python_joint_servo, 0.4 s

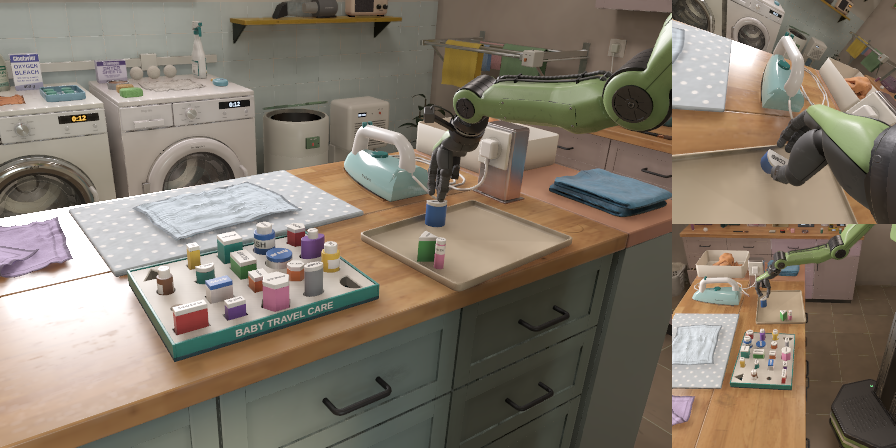R joints 25 20 57 -57 47, 587 -391 77, 1 14 -99, 65 -76 -10, 30, tips 15 25 125, 24 69 125, 6 70 126, -10 40 66. Torso joints 928. Base. Camera 66 598 467, 57 -72 -39, -78 -63 2
arm.servo_j([0.445, 0.352, 0.990, -0.994, 0.819])
arm.gripper.move(0.030)
arm.move_thumb(0.015, 0.025, 0.125)
arm.move_index(0.024, 0.069, 0.125)
arm.move_middle(0.006, 0.070, 0.126)
arm.move_ring(-0.010, 0.040, 0.066)
torso.move(0.928)
base.move(0.000, 0.000, 0.000)

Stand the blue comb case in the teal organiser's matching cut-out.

arm.servo_j([0.469, 0.340, 0.873, -0.901, 0.816])
arm.gripper.move(0.018)
arm.move_thumb(0.015, 0.030, 0.125)
arm.move_index(0.024, 0.064, 0.125)
arm.move_middle(0.007, 0.064, 0.126)
arm.move_ring(-0.010, 0.040, 0.065)
